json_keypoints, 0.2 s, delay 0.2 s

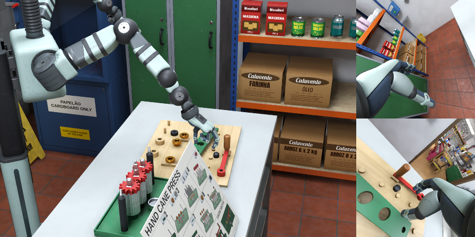R 543 -468 84, -1 2 -100, 72 -70 -2, 56, tips 12 5 104, 20 74 105, 5 74 105, -8 34 55. L 489 276 246, 0 0 -100, -100 0 0, 81, tips 13 10 103, 18 -89 104, 3 -89 105, -11 -90 102. Base. Camera -88 -1901 1013, 31 83 -47, 93 -36 -3
{"right": {"points": [545.1, -470.4, 203.8, 516.3, -442.0, 84.7, 570.7, -494.9, 83.1], "thumb": [12.1, 5.2, 104.4], "index": [19.9, 73.6, 105.0], "middle": [5.5, 73.8, 105.3], "ring": [-8.1, 33.8, 55.1]}, "left": {"points": [489.8, 275.8, 366.2, 439.2, 275.8, 246.3, 539.8, 275.8, 246.1], "thumb": [12.6, 10.3, 103.3], "index": [17.7, -89.0, 104.3], "middle": [3.4, -89.5, 105.3], "ring": [-10.6, -90.1, 102.1]}, "base": [0.0, 0.0, 0.000]}

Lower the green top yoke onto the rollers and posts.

{"right": {"points": [561.8, -392.2, 178.9, 532.3, -363.0, 60.0, 587.5, -415.3, 57.8], "thumb": [12.2, 5.0, 104.4], "index": [19.9, 73.8, 105.0], "middle": [5.4, 74.0, 105.3], "ring": [-8.1, 33.8, 55.2]}, "left": {"points": [489.7, 277.0, 366.0, 439.2, 276.8, 246.1, 539.8, 276.8, 245.9]}, "base": [0.0, 0.1, 0.000]}
